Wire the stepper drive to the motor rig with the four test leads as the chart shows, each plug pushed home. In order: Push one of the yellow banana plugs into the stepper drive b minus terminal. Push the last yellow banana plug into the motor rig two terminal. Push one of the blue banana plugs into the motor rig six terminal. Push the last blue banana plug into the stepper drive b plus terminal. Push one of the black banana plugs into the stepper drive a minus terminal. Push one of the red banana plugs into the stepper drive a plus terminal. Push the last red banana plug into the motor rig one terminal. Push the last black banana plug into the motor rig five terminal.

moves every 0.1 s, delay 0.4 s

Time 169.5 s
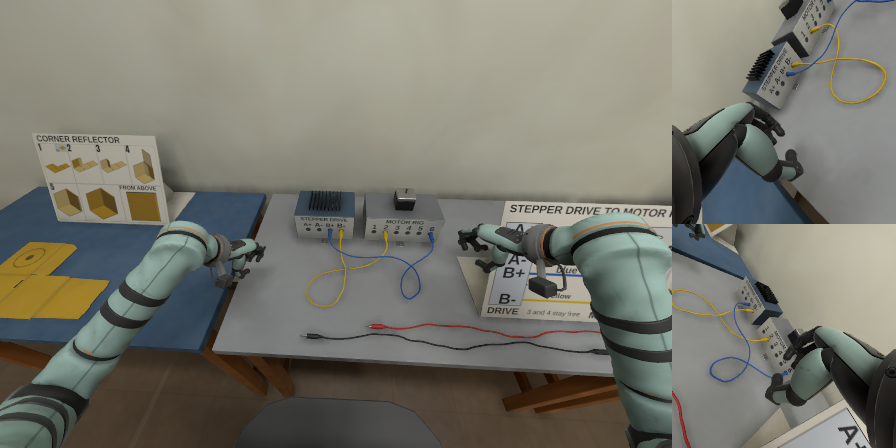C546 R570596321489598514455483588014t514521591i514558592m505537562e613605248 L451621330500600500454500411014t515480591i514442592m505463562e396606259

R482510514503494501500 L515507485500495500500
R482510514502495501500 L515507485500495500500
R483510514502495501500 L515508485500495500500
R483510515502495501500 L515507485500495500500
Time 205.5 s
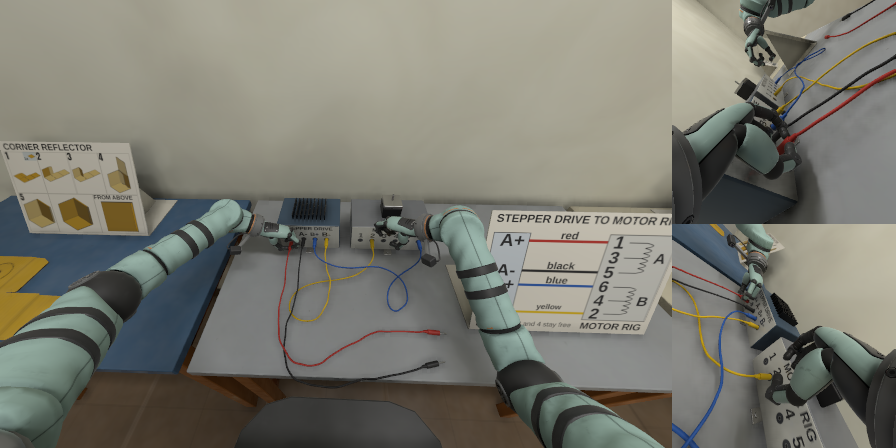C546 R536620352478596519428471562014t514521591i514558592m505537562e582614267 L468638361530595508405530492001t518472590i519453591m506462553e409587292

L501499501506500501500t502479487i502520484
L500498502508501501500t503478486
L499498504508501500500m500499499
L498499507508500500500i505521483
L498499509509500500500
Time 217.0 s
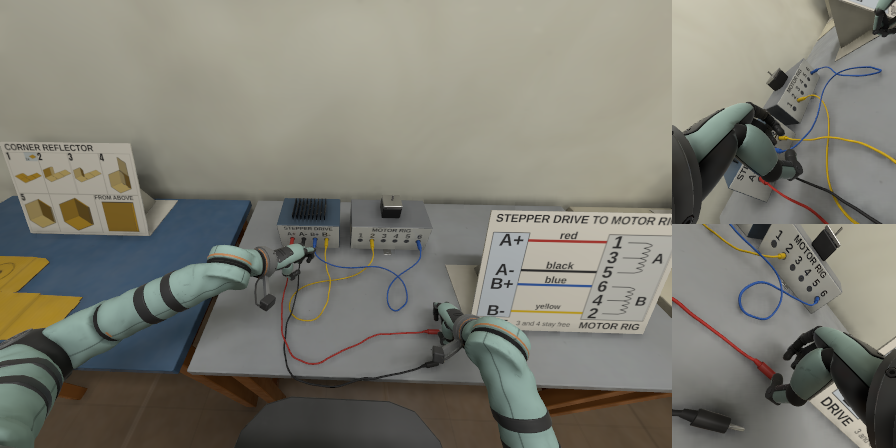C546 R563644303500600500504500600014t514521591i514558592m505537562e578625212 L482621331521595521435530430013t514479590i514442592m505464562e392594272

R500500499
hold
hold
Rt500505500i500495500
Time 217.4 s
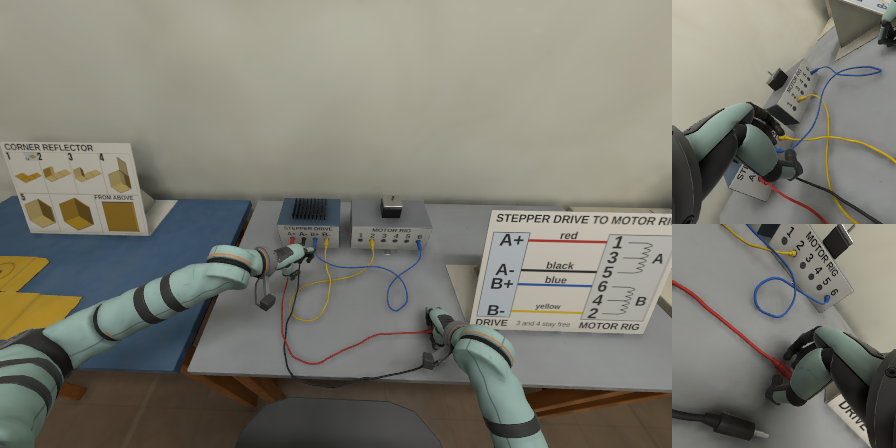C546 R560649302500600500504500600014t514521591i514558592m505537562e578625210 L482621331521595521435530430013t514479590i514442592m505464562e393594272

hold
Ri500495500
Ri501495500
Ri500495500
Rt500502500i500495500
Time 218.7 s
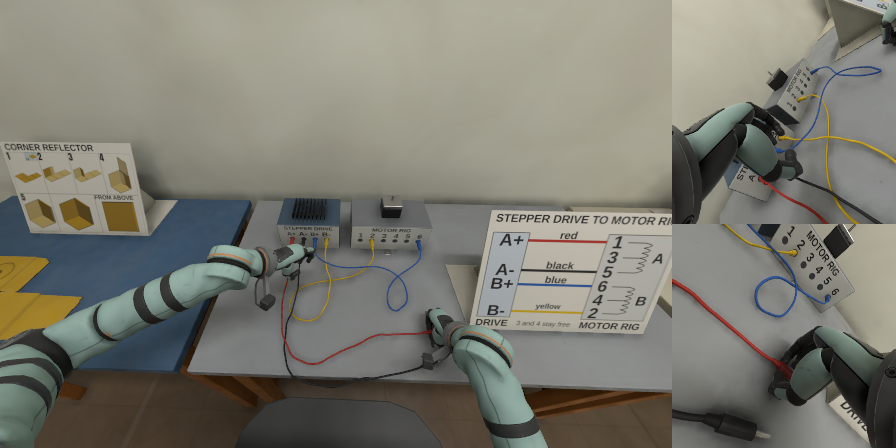C546 R560650302500600500503500600003t514526590i516548591m505537562e578625210 L482621331521595521435530430013t514479590i514442592m505464562e392594272

R500478499499499500500i502491496m500500497
R501473500498495499500
R500471501497490499500
R497472503496486499500m500500498
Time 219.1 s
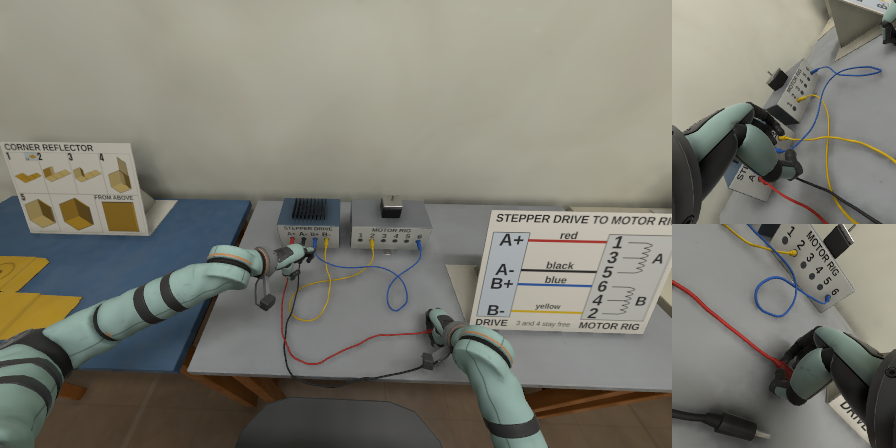C546 R560649302500600500503500600001t514528590i515547591m505537558e578625210 L482621331521595521435530430013t514479590i514442592m505464562e392594272

R494475507495483498500
R489480513495482498500
R485485519495482498500m500501499
R482487522495482498500
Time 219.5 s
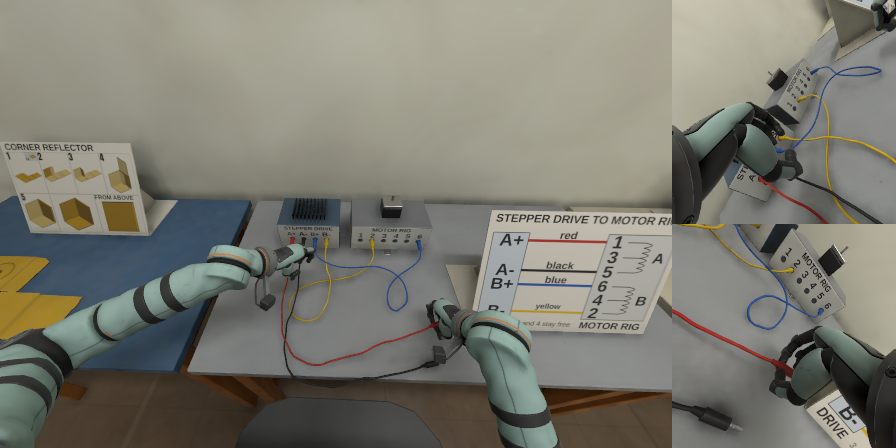C546 R560638302501600497493503600001t514528590i518546592m506537555e577626216 L482621331521595521435530430013t514479590i514442592m505464562e393594272

R482488522495482498500
R482488521495483498500
R482488521495483498500
R482488522495482498500t503509496i499491494m500500499
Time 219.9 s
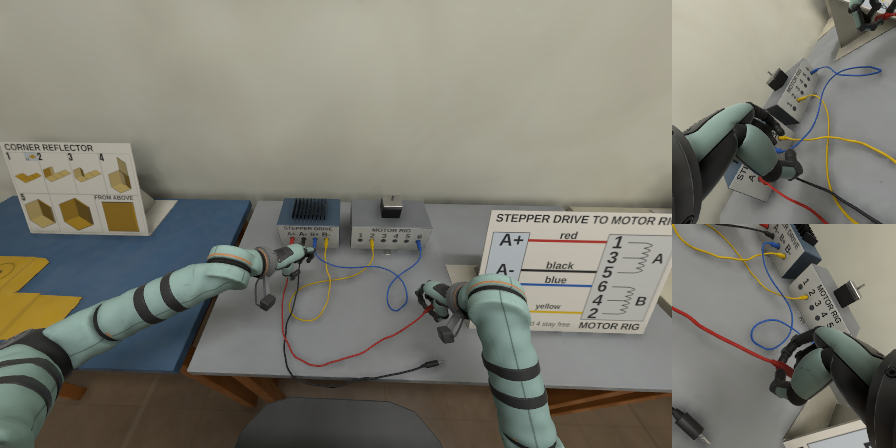C546 R555630309506599490466511593001t514528590i518546592m506537553e578626233 L482621331521595521435530430013t514479590i514442592m505464562e392594272

R482489522496482498500
R482491522496483498500
R481495522496483497500
R482500523497482496500e496482531
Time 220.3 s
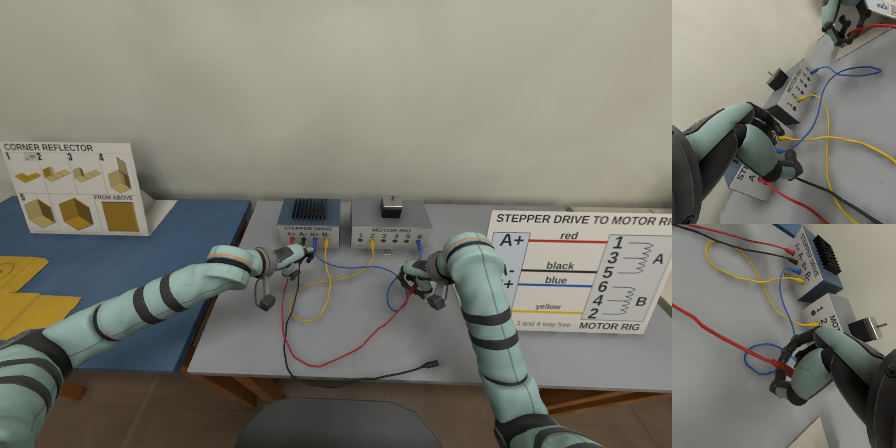C546 R547625319513598485443520580001t514528590i518546592m505538553e578622252 L482621331521595521435530430013t514479590i514442592m505464562e392594272

R483503523498482496500
R483505523499483496500e487483525
R482505523499483495500e489480526
R482506523499482495500t504509496e490477526
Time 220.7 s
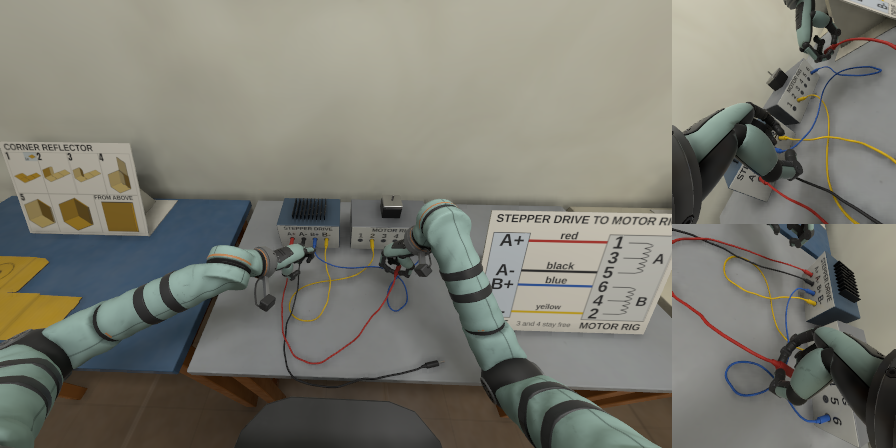C546 R539623329523596483425528560001t514528590i519546592m506538552e576615269 L482621331521595521435530430013t514479590i514442592m505464562e392594271

R483506524499482495500e488475526
R483506524499482495500e484473525
R483507523499483496500e482472523 L501499499
R485507520499485496500e480475519
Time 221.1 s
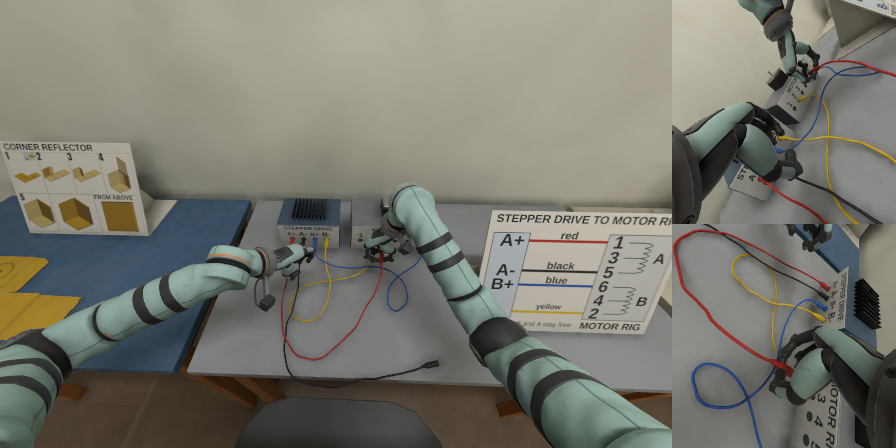C546 R531626340534593487414537536001t514528590i519546592m506538552e573606281 L482620330521595521435530430013t514479590i514442592m505464562e392594271

R489508516500488497500e478481513
R493513510501493499500
R497517505501497500500
R500519501
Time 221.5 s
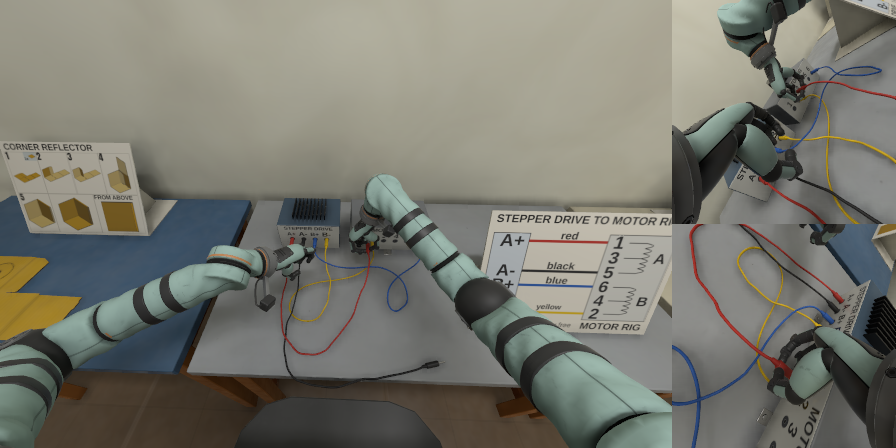C546 R524629351544590494411544512002t516528590i519546592m506538552e566594293 L482621330521595521435530430013t514479590i514442592m505464562e393594271

R501516500501499500500
R501509500
hold
hold
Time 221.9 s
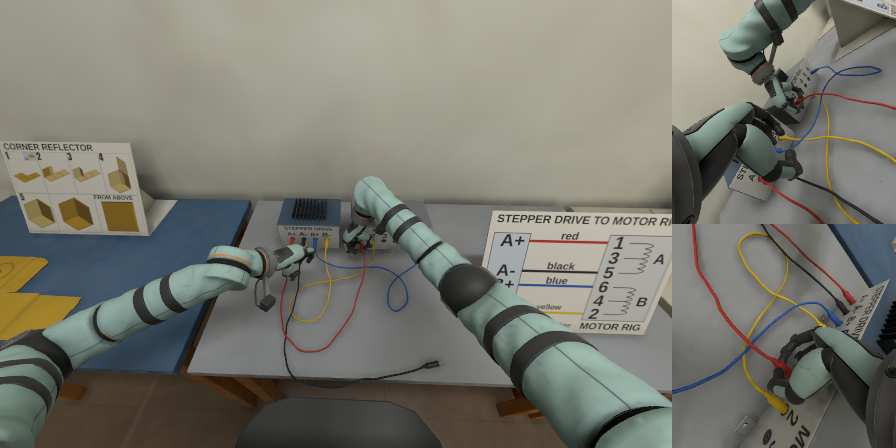C546 R522636356546589497412547503002t516528590i519546592m506538552e559588296 L482621330521595521435530430013t514479590i514442592m505464562e393594271

hold
hold
hold
hold
R502498498
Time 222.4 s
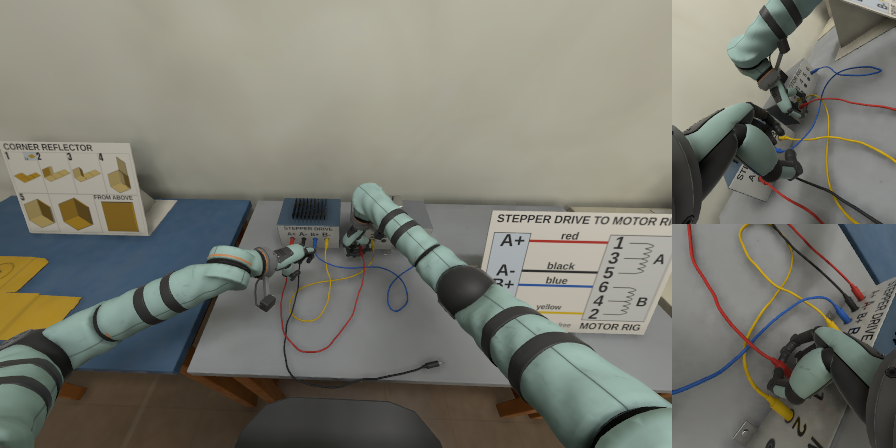C546 R522640356547588498412547503002t517528590i519546592m506538552e557589296 L482621330521595521435530430013t514479590i514442592m505464562e393594271

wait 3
R501498499502502500500
R501498499504504500500
R501498499504504500500
R501497500504504500500
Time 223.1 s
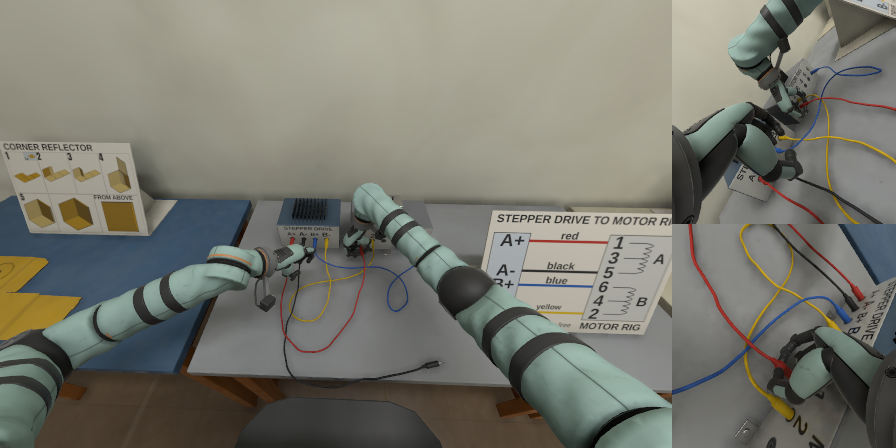C546 R522640356547588498412547503002t517528590i519546592m506538552e558589295 L482621330521595521435530430013t514479590i514442592m505464562e393594271

hold
hold
hold
R501498499501500500500
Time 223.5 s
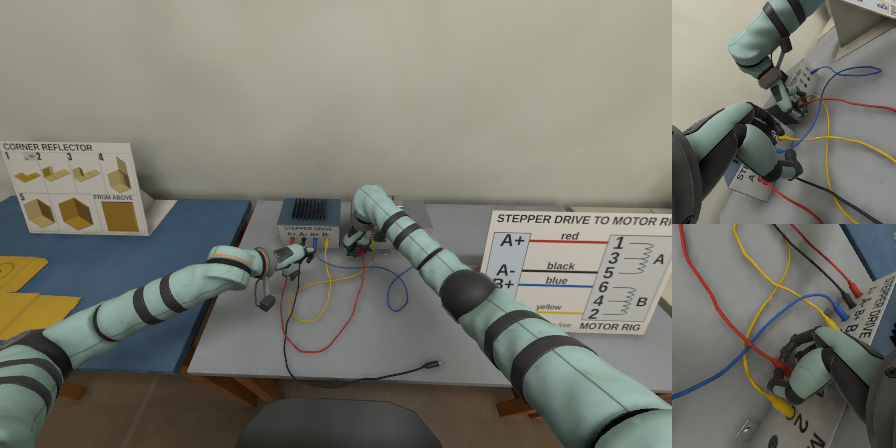C546 R522639356547588500412547509002t517528590i519546592m506538552e559591294 L482621330521595521435530430013t514479590i514442592m505464562e393594271

R501498500
R501498501501501500500
R500498502
R500498503
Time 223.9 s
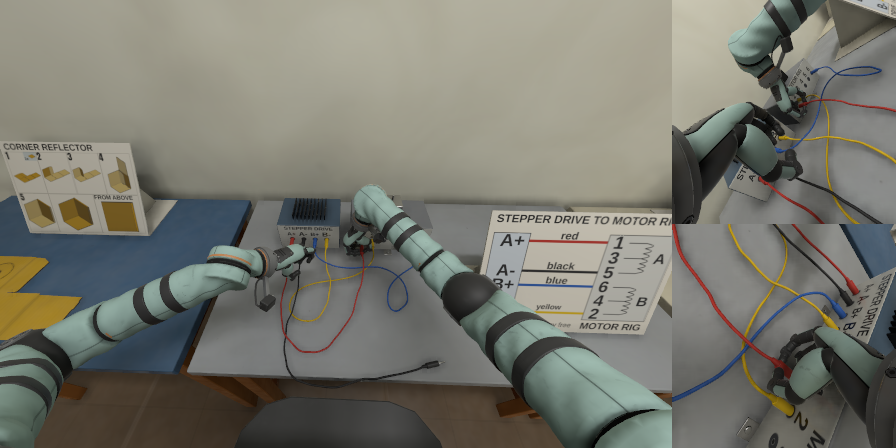C546 R522639356547588501412546511002t517528590i519546592m506538552e560592294 L482621330521595521435530430013t514479590i514442592m505464562e393594271

R501498503
R501498502
R501498501
R501498501
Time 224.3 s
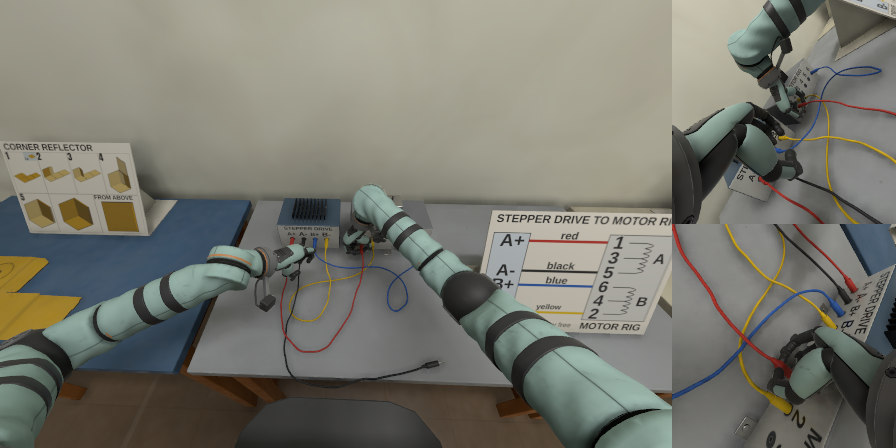C546 R522639358547588501412546513002t517528590i519546592m506538552e560591294 L482621330521595521435530430013t514479590i514442592m505464562e393594271

hold
hold
R501499499
hold
